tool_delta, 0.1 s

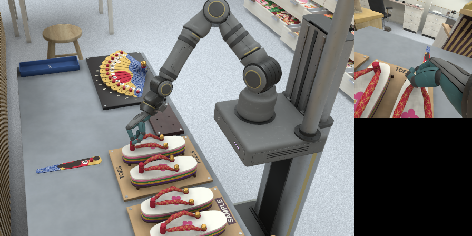R -91 909 1060, 17 87 -46, -98 10 -18, 0, tips 29 54 85, 17 35 54, 5 34 54. Base. Camera 984, 3 60 80, 100 -5 0

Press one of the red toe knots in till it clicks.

R496500507t499501500m500500500 B500500500
